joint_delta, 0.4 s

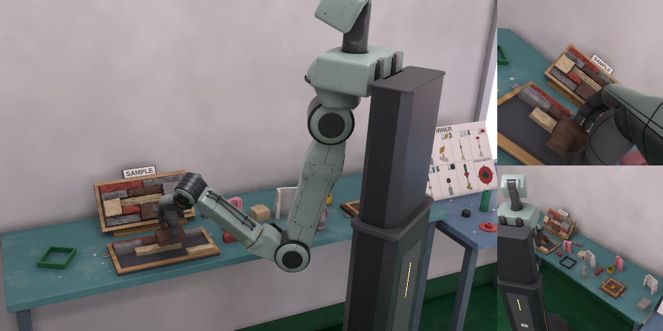R joints -32 5 123 -39 -100 44, 537 134 903, 12 -8 -99, 87 -48 14, 51, tips 20 19 149, 31 89 150, 8 89 150, -14 52 67. Torso joints 619. Base. Camera -587 1273 1802, 54 -74 -39, -80 -59 2

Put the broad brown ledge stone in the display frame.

R498478472507540536485t501524496i499489498m500489497r500499501
